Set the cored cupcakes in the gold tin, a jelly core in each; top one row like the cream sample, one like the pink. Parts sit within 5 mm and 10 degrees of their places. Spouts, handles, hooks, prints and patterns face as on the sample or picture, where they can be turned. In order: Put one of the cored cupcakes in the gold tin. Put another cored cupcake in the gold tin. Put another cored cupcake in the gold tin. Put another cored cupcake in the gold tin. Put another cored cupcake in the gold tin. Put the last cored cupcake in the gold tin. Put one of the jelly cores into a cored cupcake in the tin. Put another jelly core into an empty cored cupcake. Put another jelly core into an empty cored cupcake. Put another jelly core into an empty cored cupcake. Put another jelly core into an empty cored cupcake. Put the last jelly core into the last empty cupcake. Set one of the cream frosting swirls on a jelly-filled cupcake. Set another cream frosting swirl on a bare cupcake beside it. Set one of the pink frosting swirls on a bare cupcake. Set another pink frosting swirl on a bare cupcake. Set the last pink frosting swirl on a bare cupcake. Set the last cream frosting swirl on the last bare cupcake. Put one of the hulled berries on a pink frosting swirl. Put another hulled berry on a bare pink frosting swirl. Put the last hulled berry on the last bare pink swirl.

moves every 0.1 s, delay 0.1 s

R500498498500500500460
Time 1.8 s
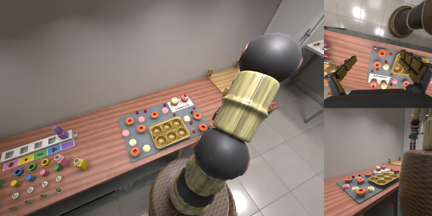C554 R595693374500600500421500439132e557548313

R498502499500500500460
R496508501501500500460
R492518503
R488530505
R484539507500500500460
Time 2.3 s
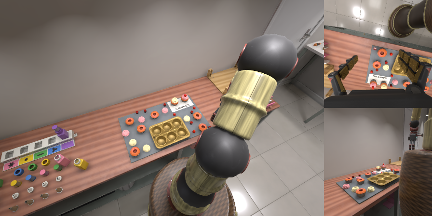C554 R593699376500600500421500439122e557550316

R482542509500500500460
R482544509501500500466
R482544509
R482542507
R483539507
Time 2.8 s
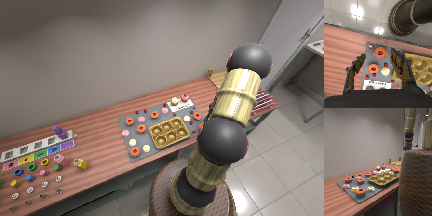C554 R583723381500600500421500439077e559564330

R487531505
R491520504
R495509501
R498503499
hold
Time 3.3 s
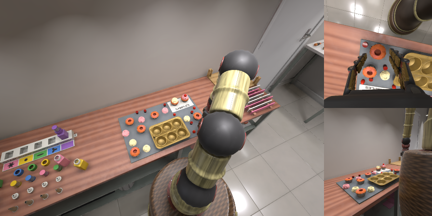C554 R578736384500600500421500439076e559574338

R500498499500500500500
hold
hold
R500501499
R500507499
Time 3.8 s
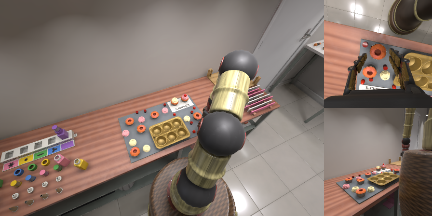C554 R578736384500600500421500439076e559574339

R499511499
R499514499
R500513499
R500511499
R500508499
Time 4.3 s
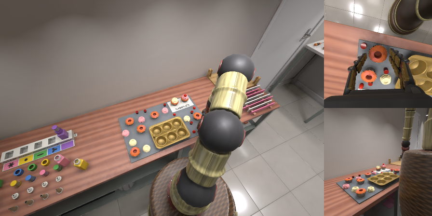C554 R578743384500600500421500439076e560579342

R500505498
R500502498
hold
hold
R499498499500500500486
hold
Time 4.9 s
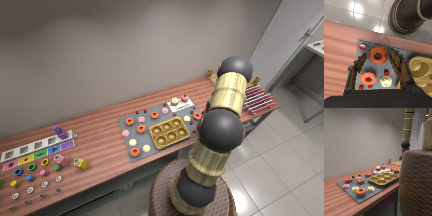C554 R578746384500600500421500439076e561582343

hold
hold
hold
hold
hold
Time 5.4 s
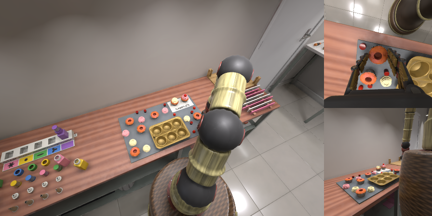C554 R578746384500600500421500439064e561582343

hold
hold
hold
R500492498
R498485498
R491475497
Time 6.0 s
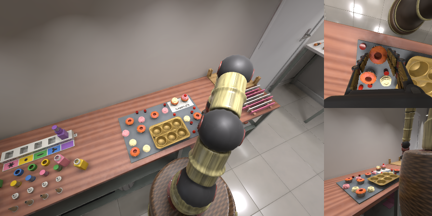C554 R578744384500600500421500439062e560581343

R481470494
R467475490
R454486487
R449495487
R448498487
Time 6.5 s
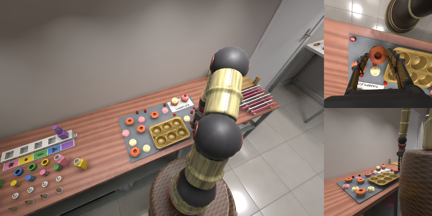C554 R562734380501600500421501439062e551570338

R450499486
R454499487
R465501489
R478504493
R490503497
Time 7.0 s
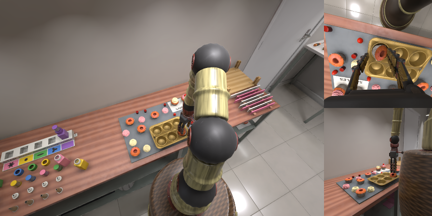C554 R540734375501600500421501439062e536568337

hold
hold
R500499498
hold
hold
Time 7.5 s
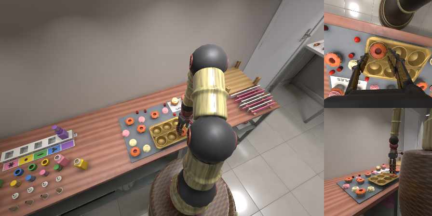C554 R538736374500600500421500439062e534569338

R499497498
R499497497
hold
R500498498
hold
hold
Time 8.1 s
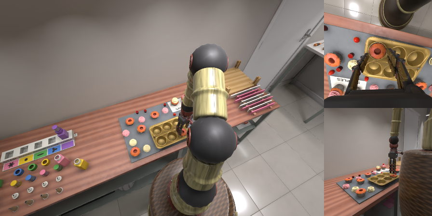C554 R538735374500600500421500439062e534568337

R501499500
R503499502500500500515
R509498508
R516498515
R524498525
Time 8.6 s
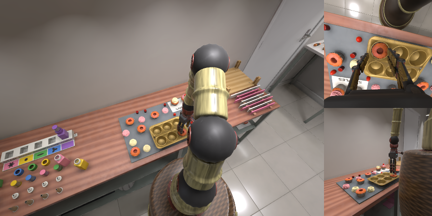C554 R540735377500600500421500439064e536569338

R530499531
R533499534
R533499534
R533498534
R533498533
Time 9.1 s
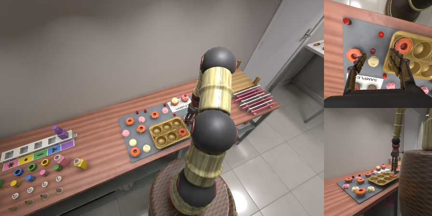C554 R557735394499600499421499439077e545574344

R531502531
R528507528
R520510521
R512510512
R505505505
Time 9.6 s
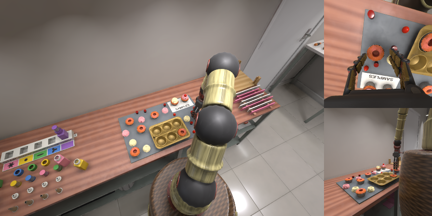C554 R571739409500600499421499439077e553584350

hold
hold
hold
R500504498
R500508498
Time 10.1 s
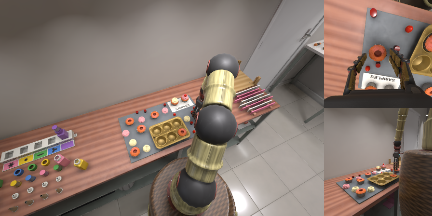C554 R572740410500600500421500439077e554586352

R499510498
R499508499
R500505498
R500502498
hold
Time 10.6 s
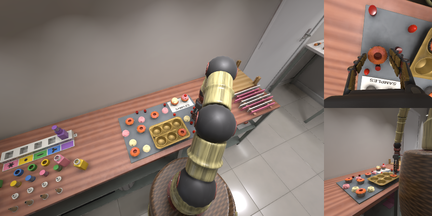C554 R572746410500600500421500439077e554589353

hold
R500498499500500500485
hold
hold
hold
hold
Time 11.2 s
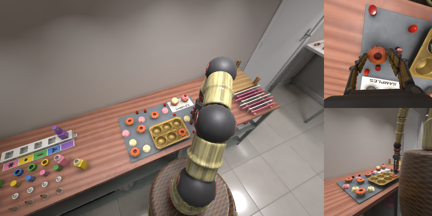C554 R572746410500600500421500439067e554590353

hold
hold
hold
hold
hold
R498492498
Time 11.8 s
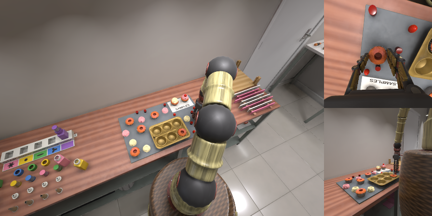C554 R572746410500600500421500439062e554590353

R495484496
R484474493
R472468489
R460472484
R453482481
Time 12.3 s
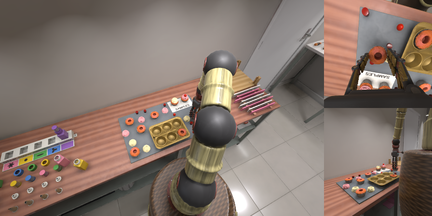C554 R563735406500600500421500439062e549581349

R450493480
R451497481
R453499481
R456500482
R466505486
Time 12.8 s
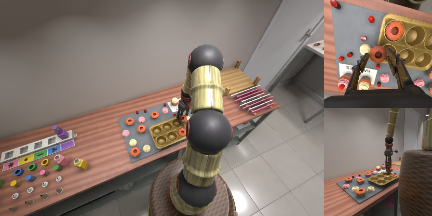C554 R537733397501600500421501439062e535573344

R479508490
R491507494
R498501498
hold
hold
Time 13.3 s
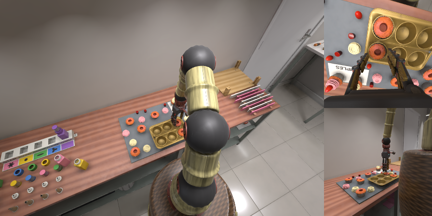C554 R529736394500600500421500439062e529574345

hold
hold
R497499500
R494499502501500500514
R483498506
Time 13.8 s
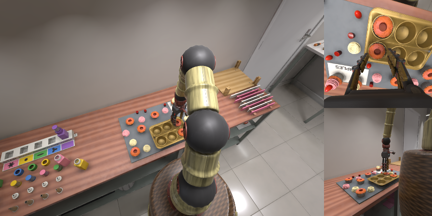C554 R529736394500600500421500439062e529574345

R471498511500500500500
R460498516
R452499519
R449498521
R450498520
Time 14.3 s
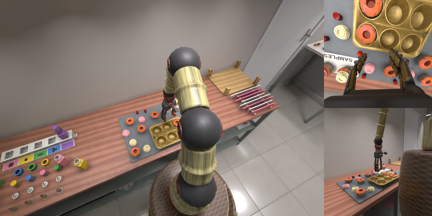C554 R509736403501600500421500439076e518577347

R452500519
R456503518
R467508513
R479511508
R491508502
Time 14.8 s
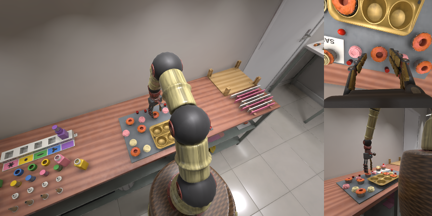C554 R488739412501600500421500439076e505584351

hold
hold
hold
hold
hold
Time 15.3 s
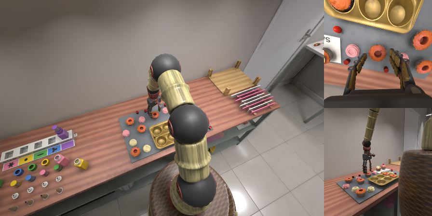C554 R486740413500600500421500439076e504586352

R499503499
R499508499
R500510499
R500508499
R500506499
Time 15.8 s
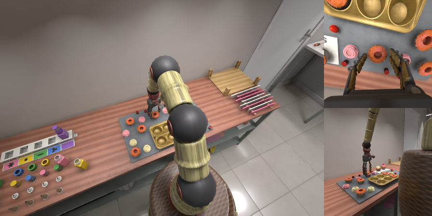C554 R486744413500600500421500439076e503589354

R500503499
hold
hold
R500498498500500500485
hold
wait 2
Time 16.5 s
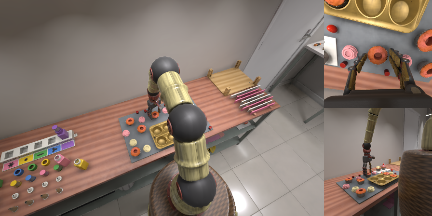C554 R486746413500600500421500439076e503591354

hold
hold
hold
hold
hold
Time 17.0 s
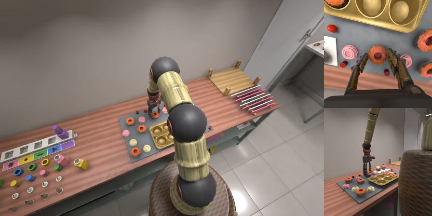C554 R486746413500600500421500439063e503591354

hold
hold
R501492497
R504484494500499500500
R512474485501497500500
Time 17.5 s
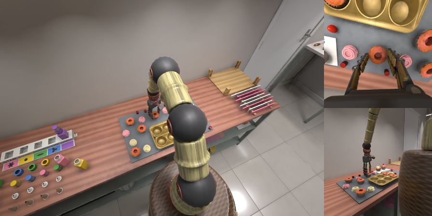C554 R486745413500600500421500439061e503590354

R522470474500494500500
R530476465500492500500
R535487460500492500500
R535496458499492500500
R533499463499492500500
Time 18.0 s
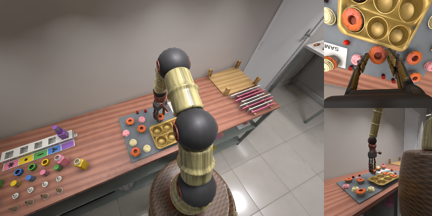C554 R499734399500600501428500431061e511575345

R525502472499493499500
R515503481500496499500
R506502491
R502500495
hold
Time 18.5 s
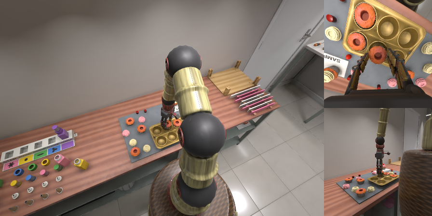C554 R510736386500600501435500424061e517572341

hold
hold
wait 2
R500497499
hold
hold
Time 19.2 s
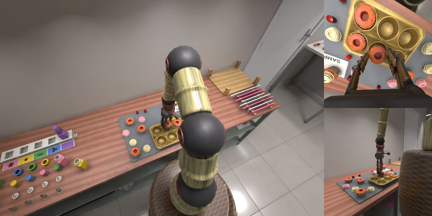C554 R510736386500600500435500424061e517572341

hold
hold
R500506499
R500513499500499500500
R500516498
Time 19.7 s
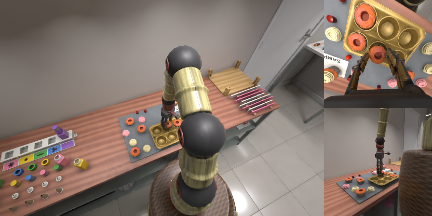C554 R510737387500600500435500424061e517573342

R500513499
R500510498
R500505498500500500515
R500501498
hold
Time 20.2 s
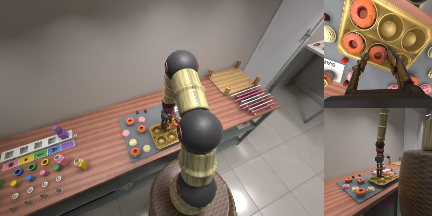C554 R510744386500600500436500423061e516578345

hold
hold
hold
hold
hold
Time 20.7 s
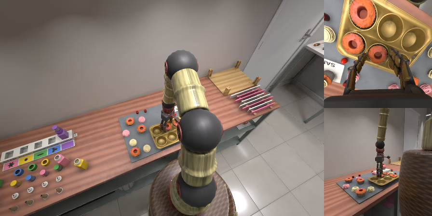C554 R510744386500600500436500423076e516578346

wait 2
R500493498
R498487499
R491485500
R482487501
R469492504
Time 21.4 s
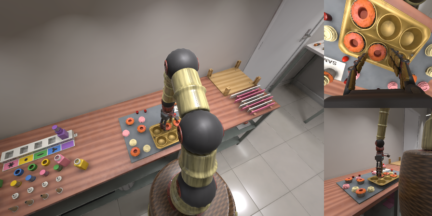C554 R508740386500600500436500423076e515576344

R458496507
R451499507
R449498507
R449498506
R449497507
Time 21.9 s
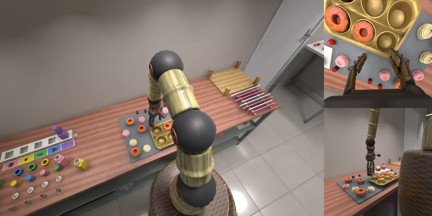C554 R487739390501600500436500423076e503577343

R449498507
R449498508
R449499507
R449498507
R452498507
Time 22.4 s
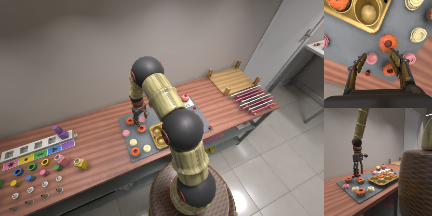C554 R459738395501600500436500423076e487583342

R456499507
R468501504
R481503503
R492502501
hold
